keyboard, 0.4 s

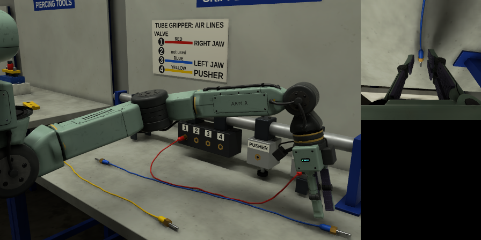R 312 386 701, 21 97 -15, 58 0 81, 30. Base. Camera 1263, 0 26 97, 100 0 0

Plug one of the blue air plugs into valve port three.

> d6 f28 s4 e1 x4
